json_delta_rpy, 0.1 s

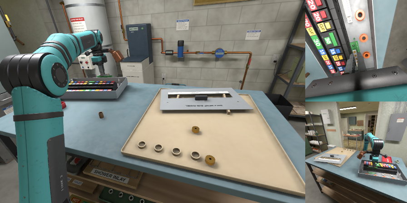R 673 566 994, 0 0 -100, 84 55 -1, 9. Base. Camera 191 -280 1268, 66 57 -49, 63 -78 -6

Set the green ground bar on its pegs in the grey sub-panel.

{"arm": {"position": {"x": -0.3, "y": 0.2, "z": -0.6}, "rotation": {"roll": 0.0, "pitch": -0.2, "yaw": -0.3}, "grip": 0.00}}
